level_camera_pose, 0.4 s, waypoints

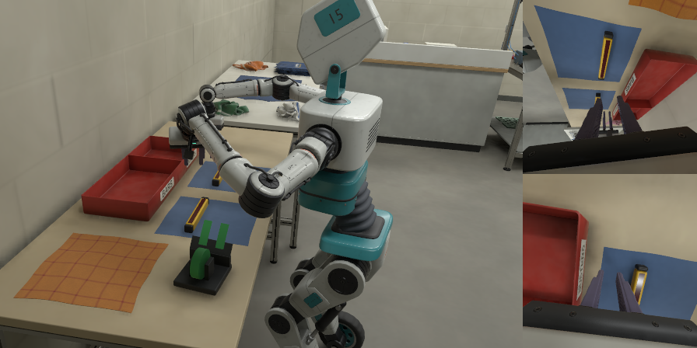R -191 711 1718, 0 100 0, 99 0 -15, 28. L -181 542 1253, -9 77 63, -99 2 -15, 33. Base. Camera 770, 2 42 91, 100 -5 0
R452678680500600500599500485028 L455635563491577563401502485033 B500500500

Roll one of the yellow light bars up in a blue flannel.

L466634594517563576401511513033
